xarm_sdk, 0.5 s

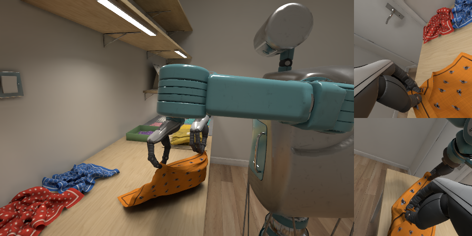R 340 10 952, -16 15 -97, 52 85 5, 0, tips 15 44 122, 21 58 125, 4 56 124. L 458 159 953, -15 15 -98, -67 -74 -1, 0, tips 16 -41 123, 21 -55 124, 4 -57 124. Base. Camera 308 655 1220, 20 -96 -22, -98 -20 1
right.set_servo_cartesian([340.5, 10.5, 952.0, 177.2, -12.6, 149.2])
right.set_gripper_position(0)
right.move_thumb(15.4, 43.7, 122.0)
right.move_index(20.6, 57.7, 125.0)
right.move_middle(4.3, 56.4, 123.7)
left.set_servo_cartesian([457.8, 159.3, 952.8, -179.5, 12.5, -42.2])
left.set_gripper_position(0)
left.move_thumb(15.7, -41.0, 122.7)
left.move_index(21.0, -54.5, 124.2)
left.move_middle(4.3, -56.6, 124.0)
base.move(0.0, 0.0, 0.0)

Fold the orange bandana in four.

right.set_servo_cartesian([326.0, 22.0, 937.3, 176.6, -15.2, 149.2])
right.move_thumb(16.5, 48.7, 119.8)
right.move_index(20.6, 51.4, 122.7)
right.move_middle(4.4, 55.4, 123.3)
left.set_servo_cartesian([442.9, 171.0, 937.4, -179.6, 15.2, -42.2])
left.move_thumb(16.5, -48.2, 119.6)
left.move_index(20.6, -49.5, 122.3)
left.move_middle(4.3, -55.0, 123.3)
base.move(0.1, 0.1, 0.0)
